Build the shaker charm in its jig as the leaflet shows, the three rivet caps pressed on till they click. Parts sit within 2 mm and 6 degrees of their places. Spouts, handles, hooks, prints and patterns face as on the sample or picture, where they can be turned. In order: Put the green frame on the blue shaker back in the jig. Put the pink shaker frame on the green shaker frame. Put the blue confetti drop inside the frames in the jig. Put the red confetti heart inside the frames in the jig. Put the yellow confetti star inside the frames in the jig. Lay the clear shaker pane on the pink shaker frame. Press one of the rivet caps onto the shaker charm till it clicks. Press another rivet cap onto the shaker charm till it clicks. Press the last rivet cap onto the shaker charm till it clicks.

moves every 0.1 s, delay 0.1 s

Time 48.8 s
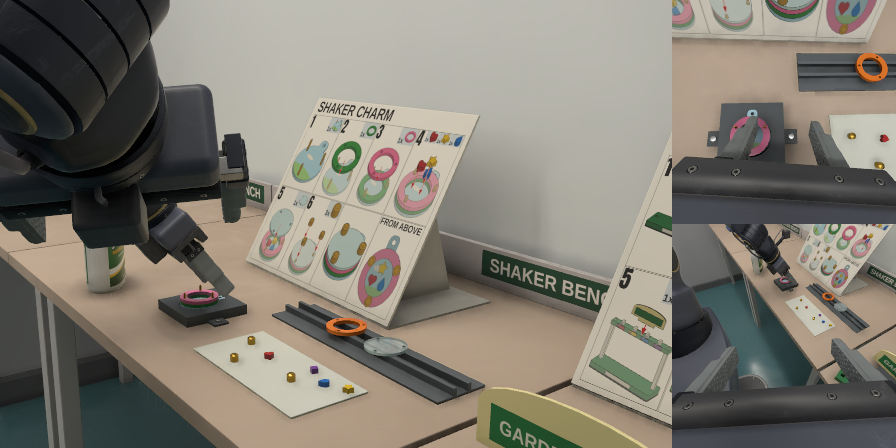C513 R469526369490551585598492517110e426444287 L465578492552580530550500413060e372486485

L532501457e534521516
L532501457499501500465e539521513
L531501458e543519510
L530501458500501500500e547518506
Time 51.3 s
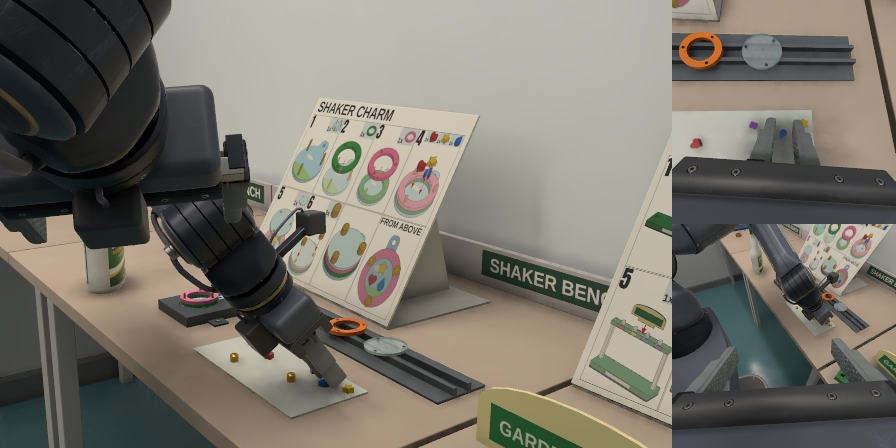C513 R469526369490551585598492517110e425444287 L500589444550581530551500414020e428512485

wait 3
L499499499500500500489
hold
hold
L500498500
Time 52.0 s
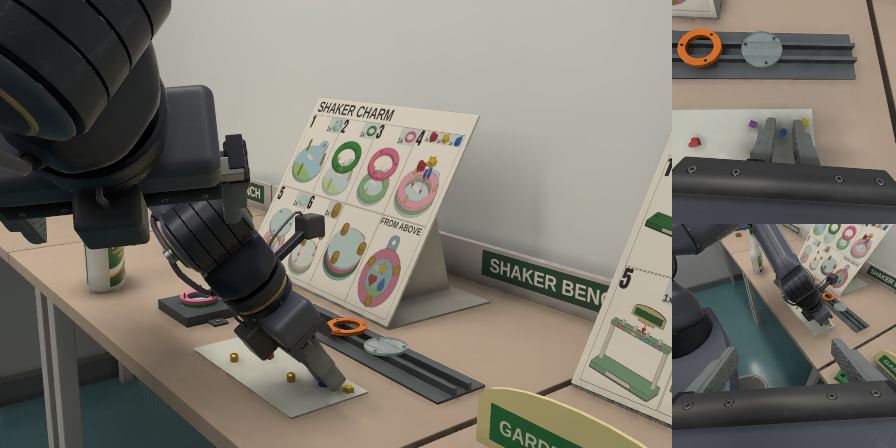C513 R469526369490551585598493517110e425444287 L500589444550581530552500414018e428512485

hold
L500499500500500500497
hold
hold
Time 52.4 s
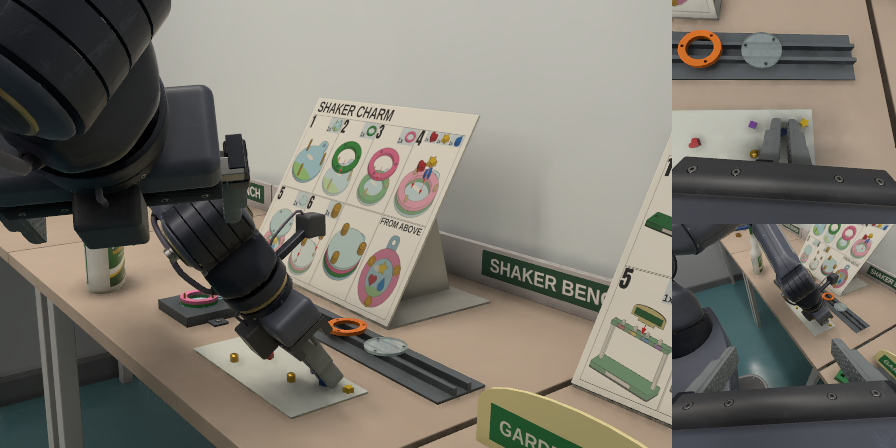C513 R469526369490551585598492517110e425444287 L500589444550581530552500414007e428512485

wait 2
L499496500500501500500
L499493500500503500500
L499493499500507500500
L500494499500512500500
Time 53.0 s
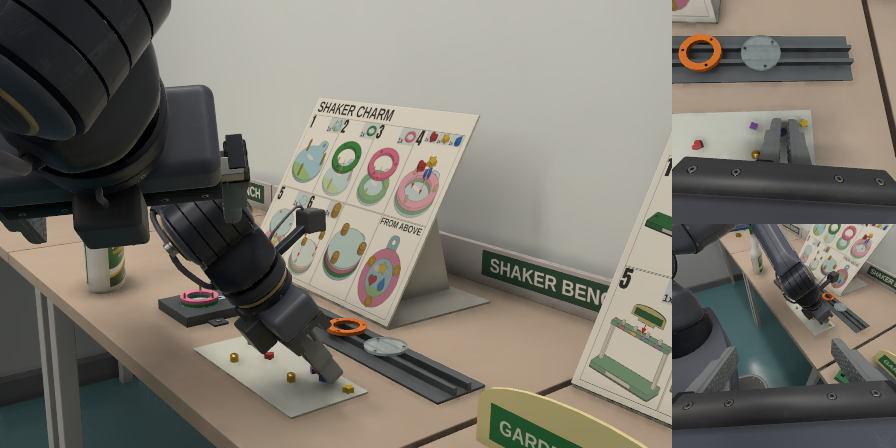C513 R469526369490551585598492517110e425444287 L500587444552581528547500412007e426510486

L501496499500515500500
L501497499500517500500
L500499498500519500500
L500499499500519499500e481494506
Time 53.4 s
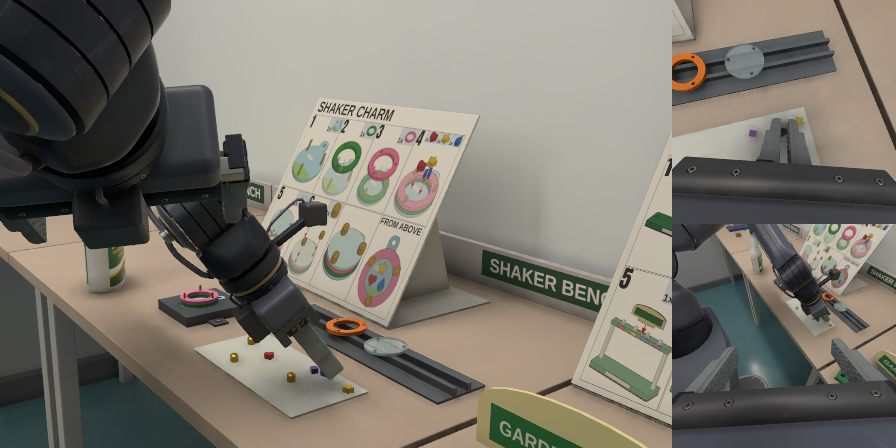C513 R469526369490551585598492517110e425444287 L501586444557581514524500403007e420506488

L500499499500519499500
L500500498500518500500
L499500498500518501500
L499499498499519500500
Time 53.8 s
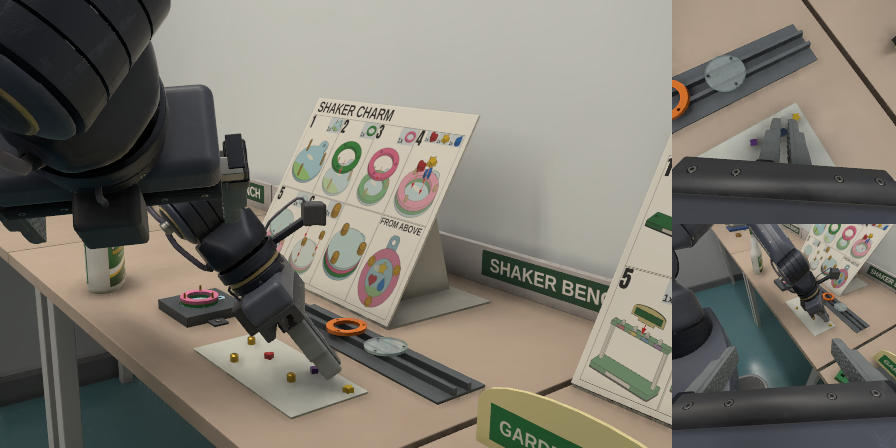C513 R469526369490551585598492517110e425445287 L501586443559581500500500400007e415503489

L499499498499519500500
L499500498500519500500e500481494
L499499498500518500500
L499499499500518500500
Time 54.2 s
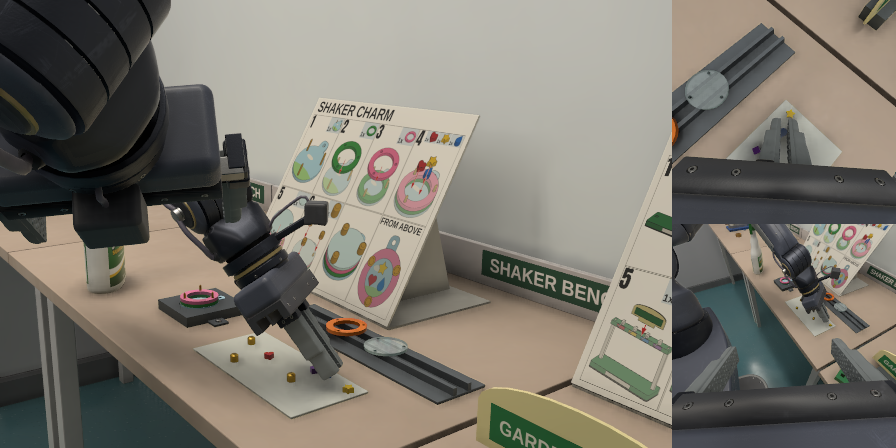C513 R469526369490551585598492517110e426444287 L501586442556581482470499405007e414493486

L499499499501519500500
L498500498501519500500
L497500498500519500500
L498499498499519500500
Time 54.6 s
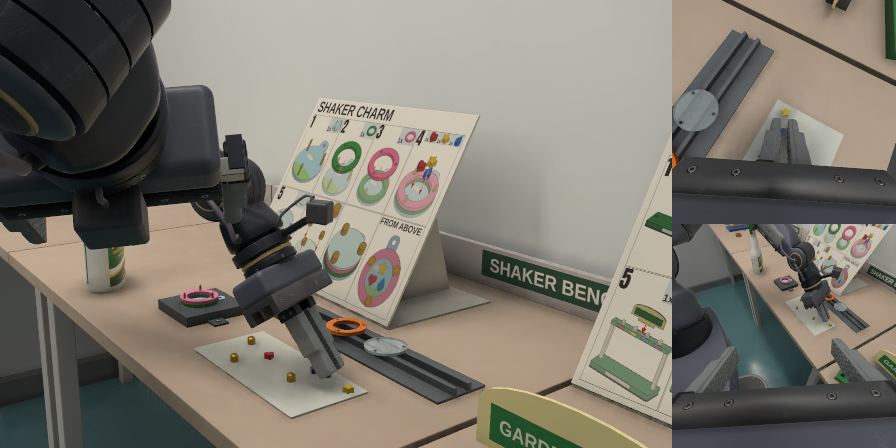C513 R469526369490551585598493517110e426444287 L501586442549581468445500416007e410500490

L498499498499519500500
L498500498500518499500
L497503498500515499500
L498505498500511500500
